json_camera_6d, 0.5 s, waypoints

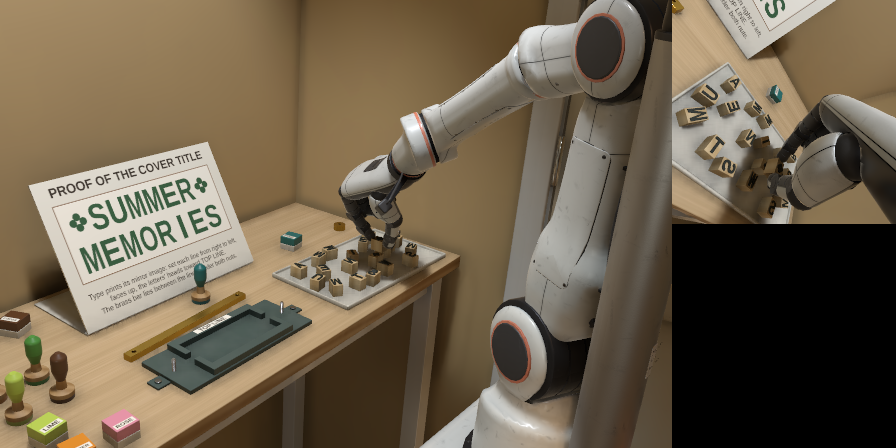R 79 22 1295, 21 70 68, -76 -32 57, 9, tips 22 46 176, 22 88 178, 10 64 89, -14 60 80, -31 59 72. Base. Camera 571, 5 -93 -37
{"arm": {"position": [0.079, 0.022, 1.295], "rotation": [-0.615, 0.635, -0.468, -0.760, -0.320, 0.565], "gripper": 0.009, "thumb": [0.022, 0.046, 0.176], "index": [0.022, 0.088, 0.178], "middle": [0.010, 0.064, 0.089], "ring": [-0.014, 0.060, 0.080], "little": [-0.031, 0.059, 0.072]}, "base": [0.000, 0.000, 0.000]}

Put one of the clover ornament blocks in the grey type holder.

{"arm": {"position": [-0.050, 0.067, 1.168], "rotation": [-0.600, 0.633, -0.490, -0.775, -0.306, 0.553], "gripper": 0.000, "thumb": [0.022, 0.056, 0.174], "index": [0.024, 0.077, 0.175], "middle": [0.010, 0.064, 0.089], "ring": [-0.014, 0.061, 0.080], "little": [-0.030, 0.060, 0.072]}, "base": [0.000, 0.000, 0.000]}
